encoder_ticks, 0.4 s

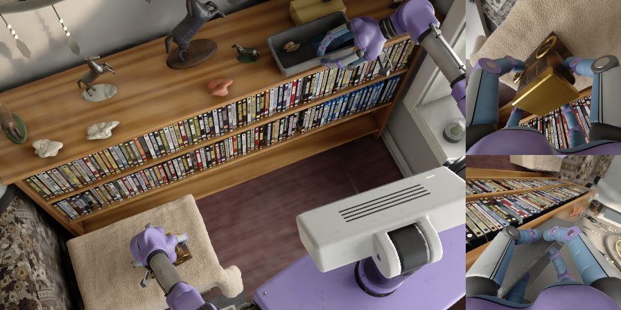R joints 9 48 76 127 -89 -28, 602 -441 898, 39 72 -58, 62 25 74, 16, tips 0 -19 178, 15 -2 176, -1 17 178, -16 1 179. L joints 13 1 44 25 -59 -87, 515 248 460, 14 -10 -98, 12 99 -9, 114, tips 0 68 179, 60 0 179, 0 -65 179, -60 0 179. Camera -8 250 2257, 35 -20 -92, -57 -82 -4
2149,2598,2914,3495,1035,1728,16,0,-19,178,15,-2,176,-1,17,178,-16,1,179,2201,2064,2554,2336,1379,1062,114,0,68,179,60,0,179,0,-65,179,-60,0,179

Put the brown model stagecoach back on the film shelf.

2150,2597,2908,3501,1033,1724,40,0,-29,179,29,-1,179,0,29,179,-40,-1,177,2201,2064,2553,2336,1379,1062,96,0,31,168,21,0,165,0,-15,160,-20,0,165
